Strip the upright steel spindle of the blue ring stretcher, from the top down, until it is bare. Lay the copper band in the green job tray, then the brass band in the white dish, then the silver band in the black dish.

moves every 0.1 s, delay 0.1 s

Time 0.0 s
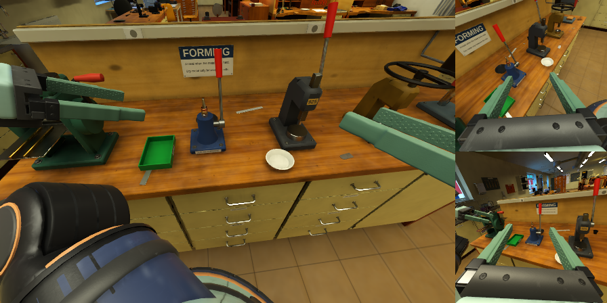C544 R543531294447507585583524550080e601593233 L462542318564549559569499427080e390575277

hold
L501502505
L502505513499500501500
L504511526498499502500
L507517539498497503500
L509522546497495503500
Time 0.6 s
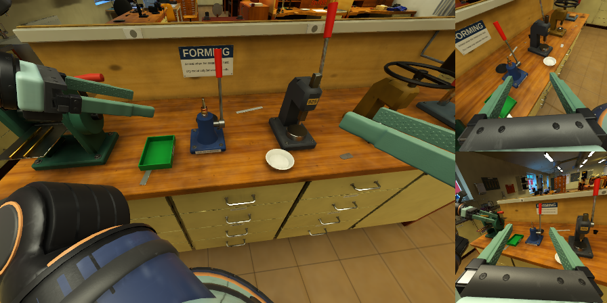C544 R543531294447507585583524550080e601593233 L464545327562552559569498428080e390574277

L510525548497494503500e497486509
L511526549497494503500e498484516
L512526548497494503500e499480520
L513527548497494504500e501478526
L513527547497494504500e505478531
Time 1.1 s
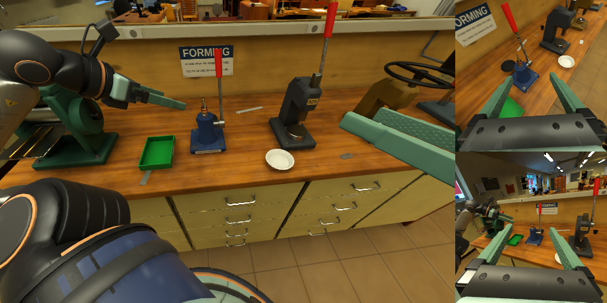C544 R543531294447507585583525550080e601593233 L470559353553559561576498436080e389565283

L513527545497494504500e508480533
L513526543497494504500e511483535
L512522535497495503500e511488530
L509517525498496502500e510492522
L506511515
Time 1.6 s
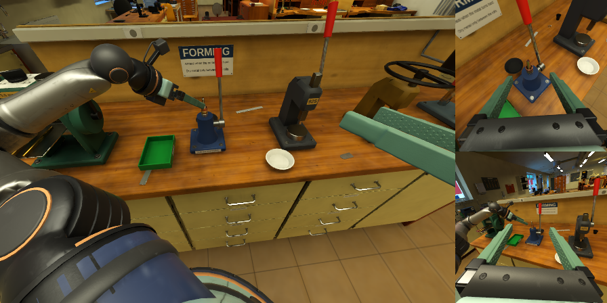C544 R543531294447507585583525550080e601593233 L477572375543567561582500443080e393555301

L503506507
L502502503500500500500
hold
hold
L500500500500500500460
L502503504500500500460
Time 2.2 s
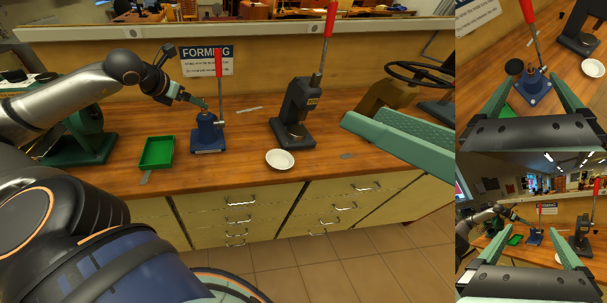C544 R543531294447507585583525550080e601593233 L478574378542567561583500444080e395554305

L505508508500500500460
L508513513500500500468
L510515516
L510514515
L508511512
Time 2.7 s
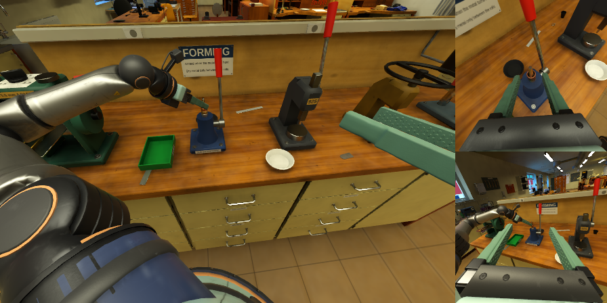C544 R543531294447507585583525550080e601593233 L481579384542567561583500444043e398553309

L505508509
L503506506
hold
hold
hold
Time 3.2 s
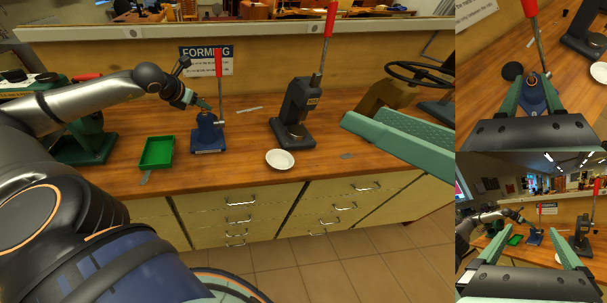C544 R543531294447507585583525550080e601593233 L484584388542567561583500444038e400552312

L500500500500500500462
hold
hold
hold
hold
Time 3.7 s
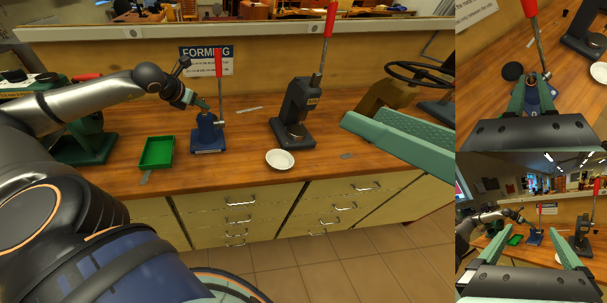C544 R543531294447507585583525550080e601593233 L484584388542567561583500444021e400552312

hold
hold
hold
L500492500
L500483500
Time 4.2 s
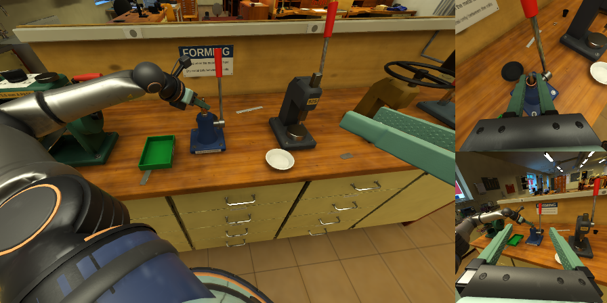C544 R543531294447507585583525550080e601593233 L484583388542567561583500444021e400552312

L500474500
L500471500
L495475498
L487485494500499500500
L474501488
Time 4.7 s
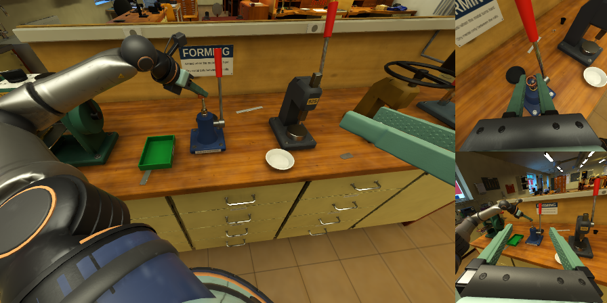C544 R543531294447507585583525550080e601593233 L482570387541567561583500444021e401551313

L463515483500498500500e479513463
L459526482e477516455
L459532483500499500500e481515453
L460535485500498500500
L461536485
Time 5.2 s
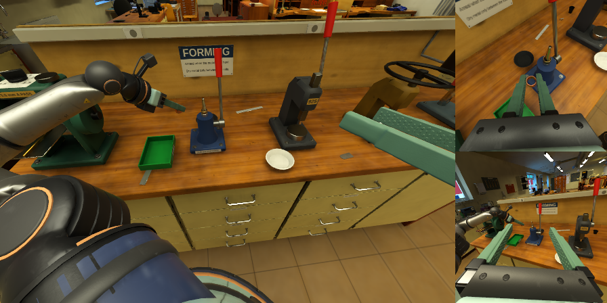C544 R543531294447507585583525550080e601593233 L462581379540567563585500447021e391557293

L461537485500499500500
L463539485499498500500e497510460
L467539487
L472538490500499500500
L480532493
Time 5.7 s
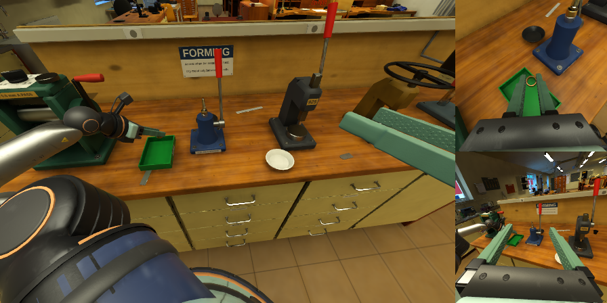C544 R543532294447507585583525550080e601593233 L442603371538567564586500449021e387563270

L490523496500499500500
L496514499
L499507500e501504501
hold
L500501500
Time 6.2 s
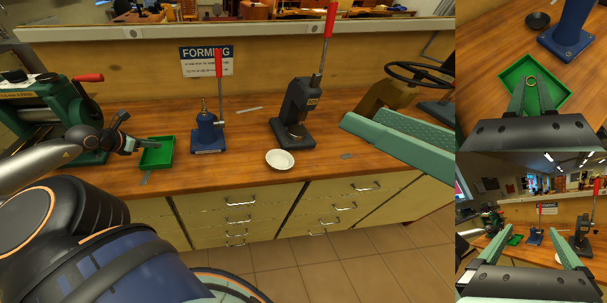C544 R543531294447507585583524550080e601593233 L438612370537567564587500450021e387564266

hold
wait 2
L500506500
L500512500
L500515500
L500515500
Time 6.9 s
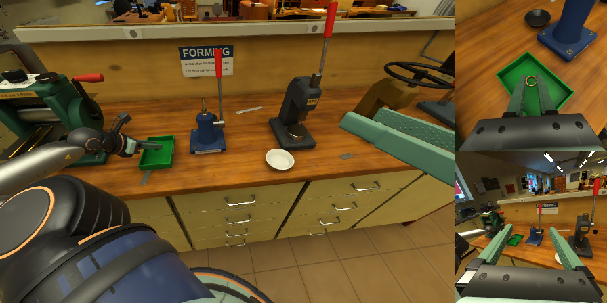C544 R543531294447507585583525550080e601593233 L438615370537567564587500450021e387565266

L501512500
L500508500
L500505500
L500503500500500500512
hold
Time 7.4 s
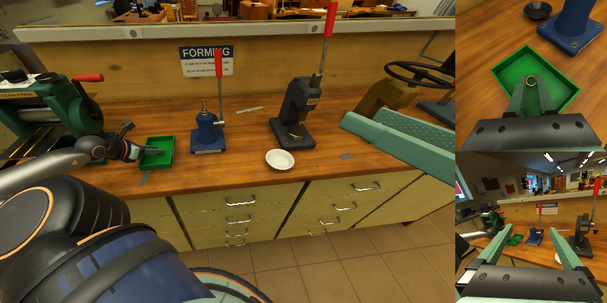C544 R543531294447507585583525550080e601593233 L438621370537567564587500450021e388566267

hold
hold
hold
hold
L498494497e500500494
L496485493e500498488
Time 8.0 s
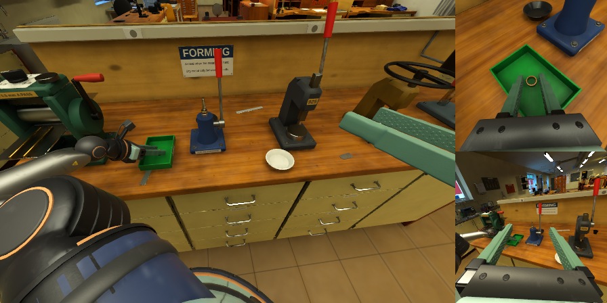C544 R543531294447507585583525550080e601593233 L438621370537567564587500450033e388566267

L495474489e500493484
L497466488500500500540e500491483
L508463493500502500540e499491494
L521463501500503500540e498494510
L531465507501504500534
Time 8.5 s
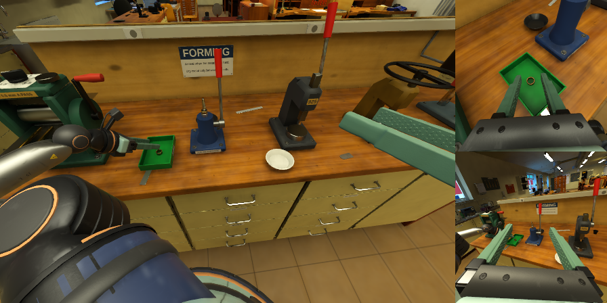C544 R543531295447507585583524550080e601593233 L438606365538567564586500449046e388562261

L536468511501504499500
L538470513501503499500
L540472515501503500500
L540475516501503500500
L540477517501503499500
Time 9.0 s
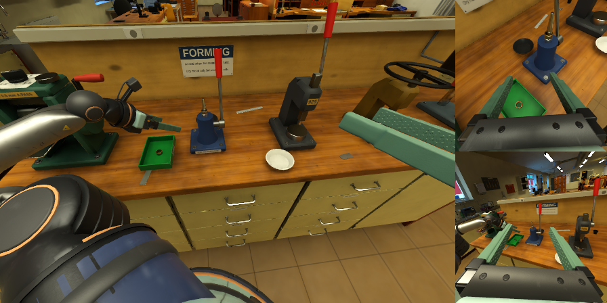C544 R543531294447507585583525550080e601593233 L457589371542566562583500444080e387558278

L539480517501503499500e512496544
L535484517501503499500
L527492515501503500500
L517500511500502500500
L509502507
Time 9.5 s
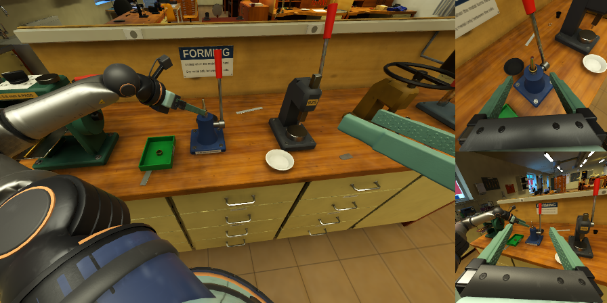C544 R543532294447507585583525550080e601594233 L477580380546565561579500439080e393555301

L504502503
L501501501
hold
L500500501
hold
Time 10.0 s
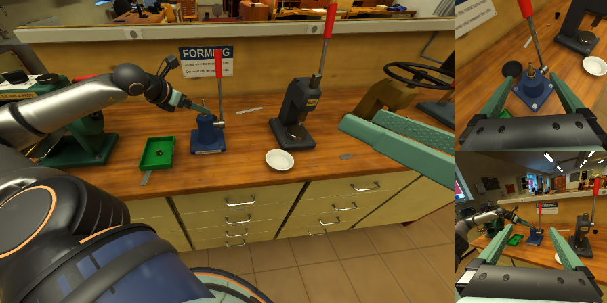C544 R543532294447507585583525550080e601594233 L479581382547565560579500438080e395554303

hold
hold
L503505503500500500460
L506509508500500500460
L508512511500500500460
L508512511500500500467
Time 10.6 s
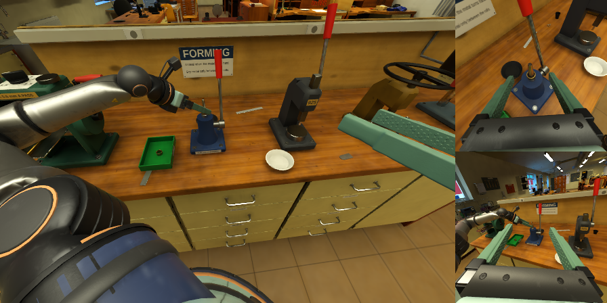C544 R543532294447507585583525550080e601594233 L481583384547565560579500438071e396554305

L506510508
L505506506
L502503503
L501501501
hold
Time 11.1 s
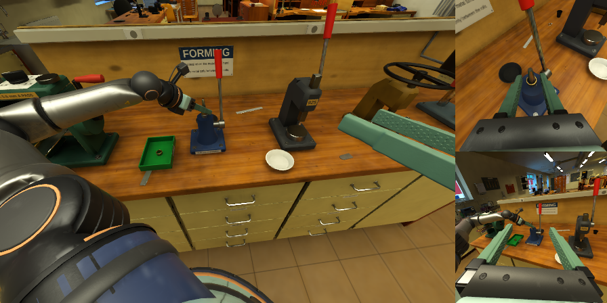C544 R543532294447507585583525550080e601594233 L484587388547565560579500438038e398553309

L500500500500500500462
hold
hold
hold
hold
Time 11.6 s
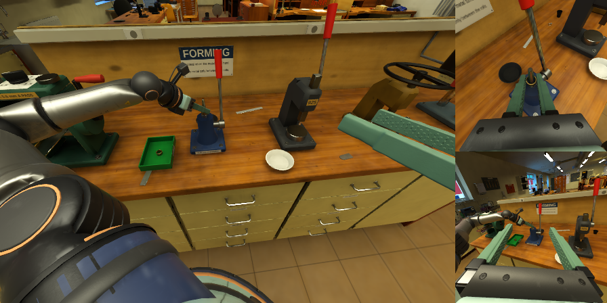C544 R543532294447507585583525550080e601594233 L484587388547565560579500438021e398553309

hold
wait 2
L500492500
L500483500
L500474500
L501468500
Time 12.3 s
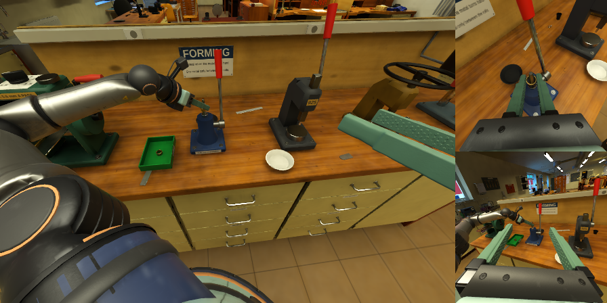C544 R543532294447507585583525550080e601594233 L484582388547565560579500438021e398553310

L503469499
L507475497500501500500
L522487492501502500500
L537500487500503500500
L546512483500504500500
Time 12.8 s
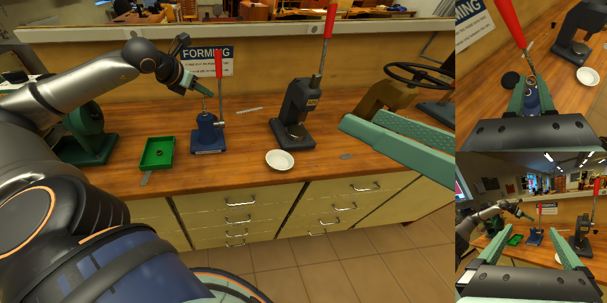C544 R543532294447507585583524550080e601594233 L491570385548564559577500437021e401551314

L547519482500505500500
L547524481500504500500
L546527481500504500500
L544529482500504500500
L543530482500503500500e532502522
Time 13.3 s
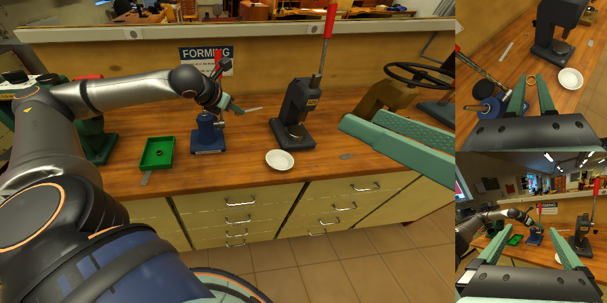C544 R543532294447507585583525550080e601594233 L516582375553565555572500431021e413550327

L543530483500503499500e534501521
L543529483500503499500e536505520
L542531483500504500500
L540533484500504500500
L537534485500504500500
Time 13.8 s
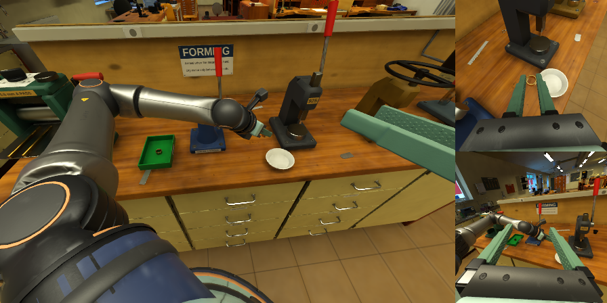C544 R543531294447507585583525550080e601592234 L540598366556565552568500427021e433551338

L532534486500504500500
L522529490
L512522495
L505513498500501500500
L501506500e502499500
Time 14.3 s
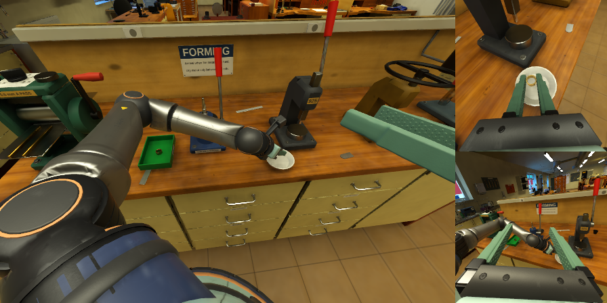C544 R543531294447507585583525550080e601592234 L553613361558565549565500424021e448560342

hold
L500500500
hold
hold
hold
L501506498
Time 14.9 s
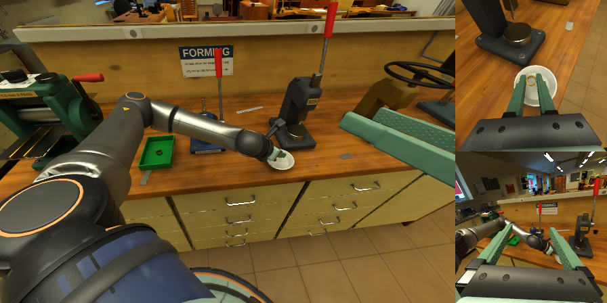C544 R543531294447507585583525550080e601593233 L553615361558565549564500423021e449560342

L502513496
L501515496
L500512498
L501508499
L501505499500500500512
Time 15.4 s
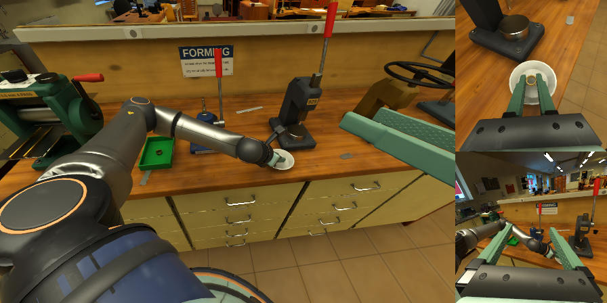C544 R543531294447507585583525550080e601593233 L553620360558565549564500423021e450564341

hold
hold
hold
hold
hold
L497493498
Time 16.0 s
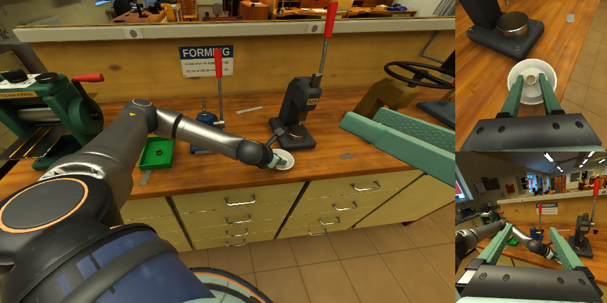C544 R543531294447507585583525550080e601593233 L553622359558565549564500423033e450564341

L493485496
L484475494
L475468493500499500540e475482497
L466467497499499501540e466480493
L460471502499499501540e458482488
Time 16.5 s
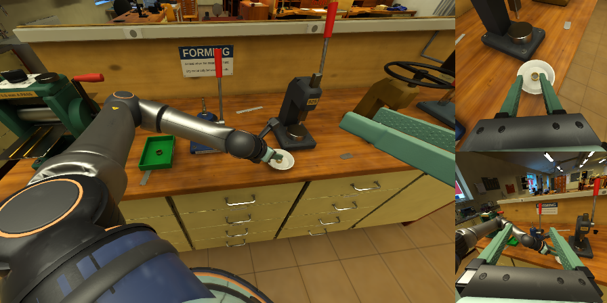C544 R543531294447507585583525550080e601593233 L545610356558565550565500424040e443559341

L456475506499499501535
L454477507499498501500
L455478508499498501500
L455479510499499501500
L454479511499499501500
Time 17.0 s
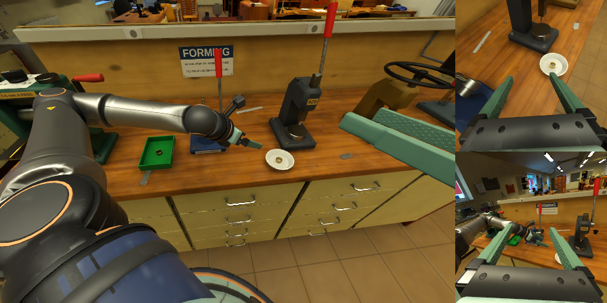C544 R543532294447507585583525550080e601593233 L520596360556566550567500426080e418552330

L454480511499498501500
L454481512499497501500
L455482514499498501500
L455483519499498502500e480506469
L458486522e486507477
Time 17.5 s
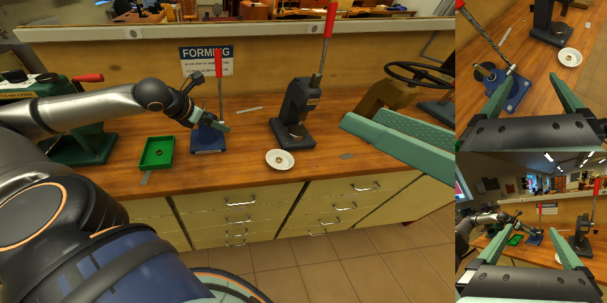C544 R543532294447507585583525550080e601593233 L495585367553568551569500428080e399552310

L463489527499500501500e492504486
L469493529499500502500e498501496
L481499526499500502500
L492504520
L498505512
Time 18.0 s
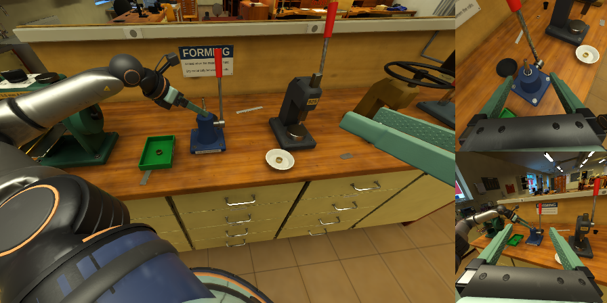C544 R543531294447507585583525550080e601593233 L479581380551570549570500428080e395553304

L500503505
hold
L501501500500500500500
hold
hold
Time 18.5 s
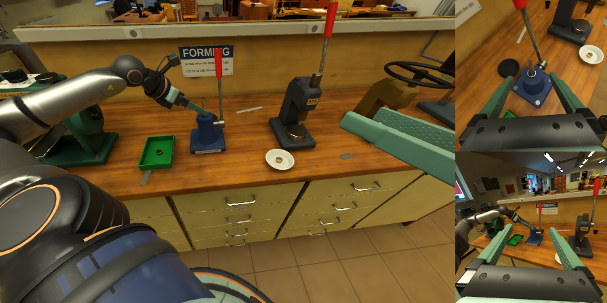C544 R543531294447507585583525550080e601593233 L479583383551571549570500428080e396553306

hold
L504504503500500500460
L507510507500500500460
L510513509500500500462
L510514508
L508511507
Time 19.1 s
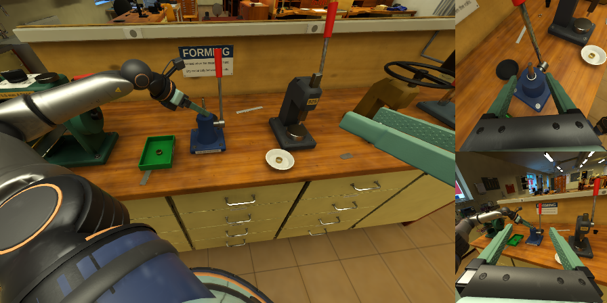C544 R543531294447507585583525550080e601593233 L482586385551570549569500428058e398552309

L506507505
hold
hold
hold
L500500500500500500462
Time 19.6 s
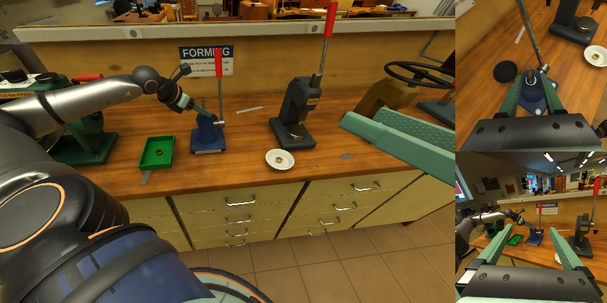C544 R543531294447507585583525550080e601593233 L484590387551571549570500428038e399552311

hold
hold
hold
hold
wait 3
L500492500
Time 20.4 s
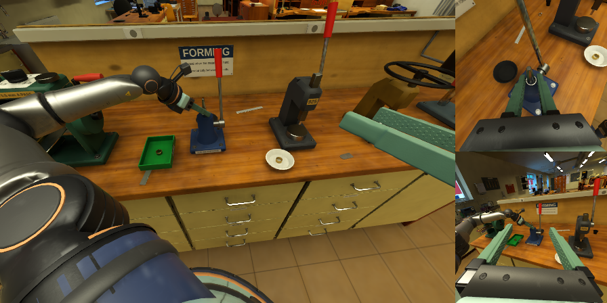C544 R543531294447507585583525550080e601593233 L484590387551571549570500428024e399552311

L500483500
L500474500
L500466500
L500463501
L500466504
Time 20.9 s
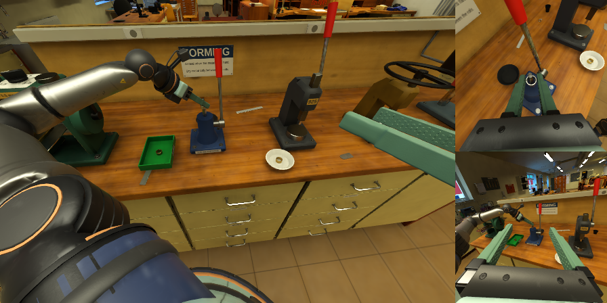C544 R543531294447507585583525550080e601593233 L484579387551571549570500428024e400552313

L500480517500499500500
L500498530500498500500
L498517537500498500500
L495532539501498500500
L493540538501498500500
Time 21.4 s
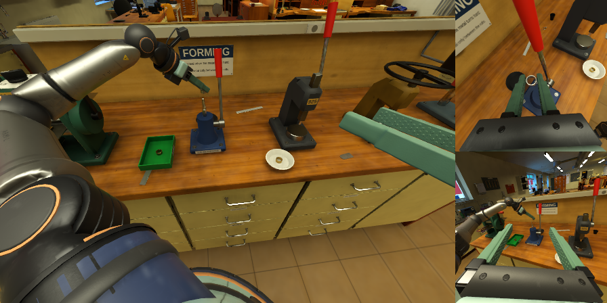C544 R543531294447507585583525550080e601593233 L484573398550571550571499429024e406550319

L493544535
L493546531
L493548529501499500500
L495548524501498500500e514505513
L497547518500497500500e515505512
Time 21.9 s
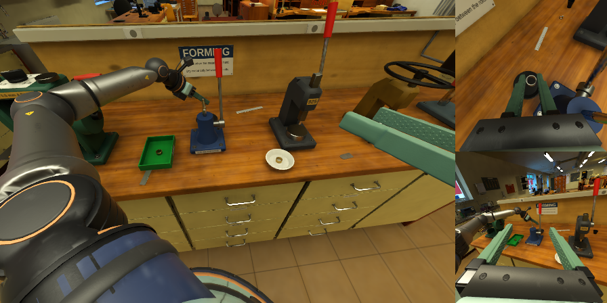C544 R543531294447507585583525550080e601593233 L480596417549571551572500431024e413552326

L499536511
L499526505
L500515502500499500500
L500507500
hold
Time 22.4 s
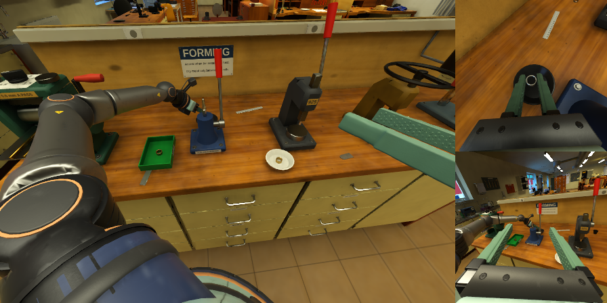C544 R543532294447507585583525550080e601593233 L480614423548570553574500433024e418555330

hold
hold
L501507499
L502513498
L502514499
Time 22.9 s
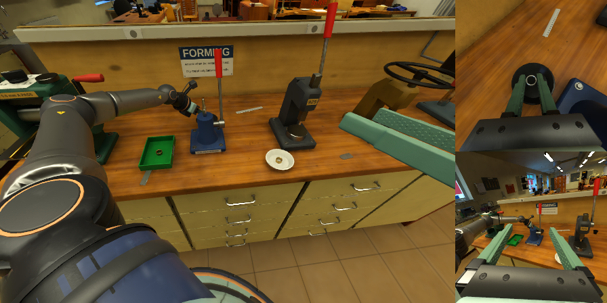C544 R543532294447507585583525550080e601593233 L480617422547571553574500433024e418556330

L501512499
L500508499
L499504500500500500510
L500502500500500500509
hold
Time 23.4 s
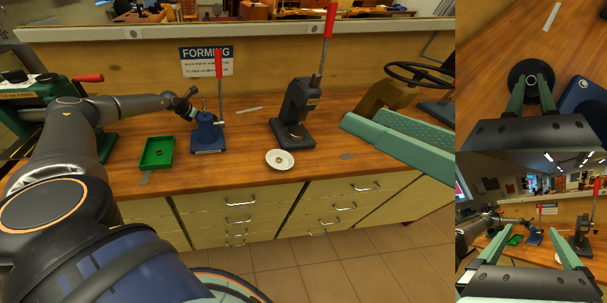C544 R543532294447507585583525550080e601593233 L480622422548570553574500433028e419557331

L500500500
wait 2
L498493498
L495484496
L491472495500501500500
L489463496500502500540
